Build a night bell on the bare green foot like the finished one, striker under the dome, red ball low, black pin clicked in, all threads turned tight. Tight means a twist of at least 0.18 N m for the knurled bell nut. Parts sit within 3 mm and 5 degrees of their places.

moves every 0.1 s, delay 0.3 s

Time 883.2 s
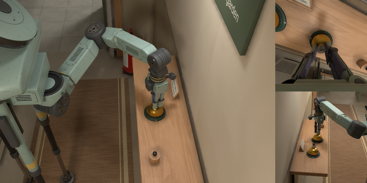C547 R524739456500600500535500406025e458696516

R500500500500553500500e499498500
R500500500500554500500e500500500
R500500500500555500500e499498500
R500500500500553500500
R500500500500553500500e498497500
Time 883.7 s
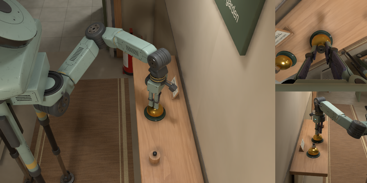C547 R524739456500600500442500419025e458696516

R500500500500554500500e499499500
R500500500500555500500e501502500
R500500500500554500500e500500500
R500500500500554500500
R500500500500554500500e498497500
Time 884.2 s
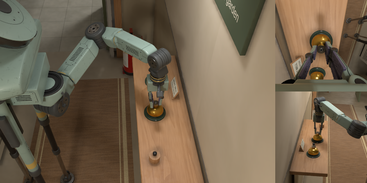C547 R524739456500600500400500502025e458695516

R500500501500554500500e499498500
R500500501500555500500e500502501
R500500501500554500500e500500500
R500500500500554500500
R500500501500553500500e503509501
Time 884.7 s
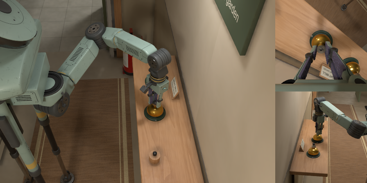C547 R524739456500600500437500578025e458696516

R500500501500554500500e500500500
R500500501500551500500e499498500
R500500501500533500500
R500500501500513500500
hold
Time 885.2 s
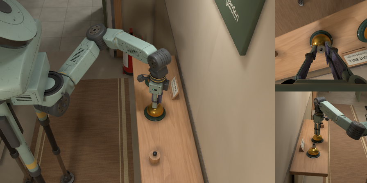C547 R524739456500600500537500593025e459697516

hold
R500500501500488500510
R500500501500475500509
R500500500500461500500
R500500500500452500500
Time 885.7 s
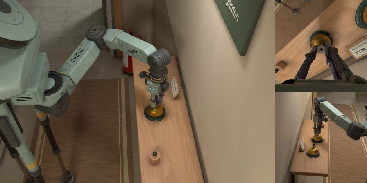C547 R524739456500600500555500583025e459698516

R500500500500446500500e492479497
R500500500500444500500
R500499500500444500500
R500500500499446500500e497496499
R500500500500446499500e499502501
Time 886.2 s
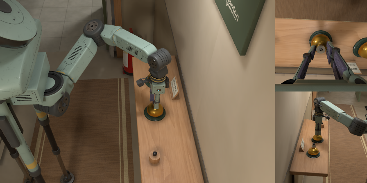C547 R524739457500600500478500598034e457691515

R500501500500444500500e501505502
R500499500500445500500e500499500
R500500500500445500500e500502501
R500500500500445500500
R500500499500445500500e500501500
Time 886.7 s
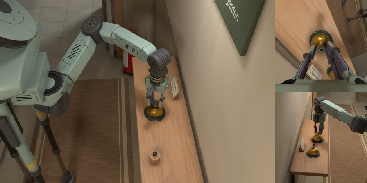C547 R523739456500600500406500535034e455687515

R500499500500444500500e499499500
R500501500500445500500e501505502
R500500500500445500500e500499500
R500500500500445500500e501504501
R500499500500445500500e499498499
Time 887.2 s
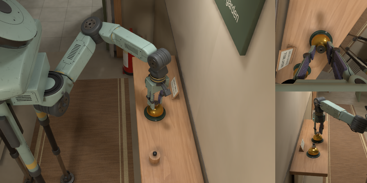C547 R524739456500600500419500441034e455687514

R500500500500445500500e500500500
R500500500500445500500e500499500
R500500500500445500500e501501500
R500500500500445500500e500500500
R500500500500446500500e501502500
